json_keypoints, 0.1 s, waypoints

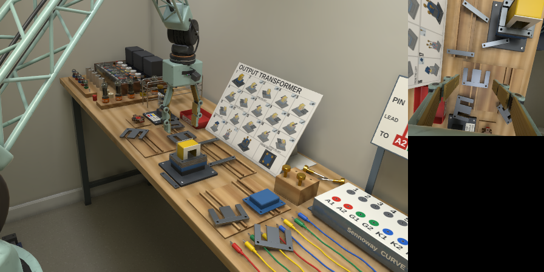R 743 540 71, 0 0 -100, -100 0 0, 106. Camera 104 -513 639, 52 73 -45, 83 -56 5
{"arm": {"points": [742.7, 539.9, 191.0, 805.4, 539.6, 71.0, 679.9, 540.1, 71.1]}}

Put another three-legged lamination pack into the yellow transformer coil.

{"arm": {"points": [742.6, 539.6, 176.0, 805.5, 539.2, 56.0, 679.9, 540.5, 56.0]}}
